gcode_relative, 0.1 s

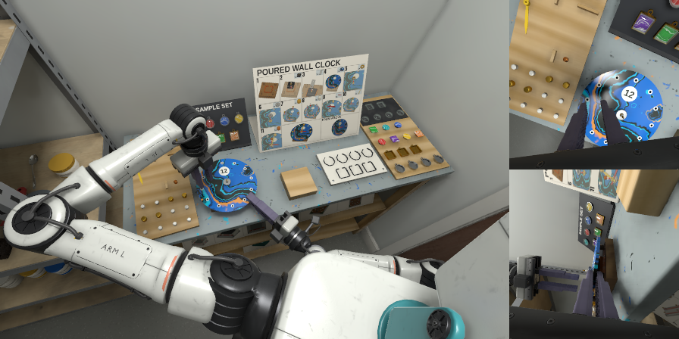R 336 309 42, 39 92 0, 0 0 -100, 6. L 317 457 94, 0 0 -100, 93 -38 0, 27. Base. Camera 23 207 744, 51 16 -85, 36 -93 4

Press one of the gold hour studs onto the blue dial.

T1 G91 G1 X0.0 Y0.0 Z0.0 A0.0 B0.0 C0.0 S0.0
T2 G91 G1 X-6.2 Y8.9 Z-2.5 A0.0 B0.0 C12.2 S26.7
